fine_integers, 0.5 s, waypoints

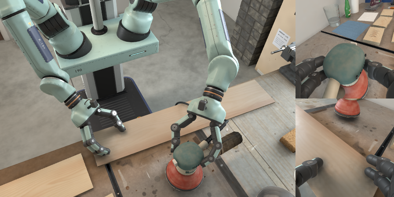R 659 -164 31, 65 44 -62, 62 -78 10, 92, tips 0 -59 176, 15 56 178, -15 56 178. L 870 22 137, 53 -65 -55, -81 -58 -9, 72, tips 0 48 176, 15 -49 178, -15 -43 178. Camera 1172 -254 850, -59 26 -76, 41 91 0
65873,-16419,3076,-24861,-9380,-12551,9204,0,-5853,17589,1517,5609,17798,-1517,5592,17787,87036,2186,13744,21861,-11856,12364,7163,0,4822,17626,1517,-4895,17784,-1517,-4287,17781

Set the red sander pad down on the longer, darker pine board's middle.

65817,-16379,2661,-24873,-9390,-12480,9392,0,-5938,17696,1517,5614,17798,-1517,5719,17839,76249,7528,16664,22141,-11528,12567,5714,0,1864,16944,1517,-2544,17409,-1517,-2068,17300
